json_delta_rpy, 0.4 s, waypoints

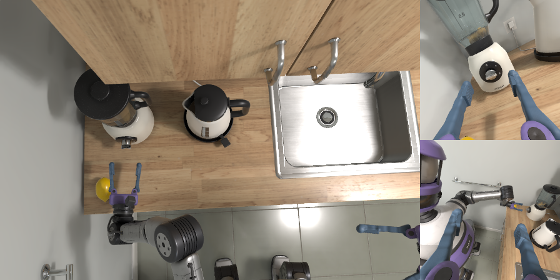R 329 -68 544, -19 89 -41, 97 11 -22, 100. L 576 509 106, 100 -4 -6, -5 -98 -21, 70. Camera 456 246 1247, 17 -2 -99, -5 -100 1

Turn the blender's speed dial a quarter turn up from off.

{"right": {"position": {"x": 0.2, "y": 0.1, "z": -0.1}}, "left": {"position": {"x": -20.0, "y": 0.3, "z": 13.0}, "rotation": {"roll": 0.0, "pitch": -0.4, "yaw": -0.3}}}
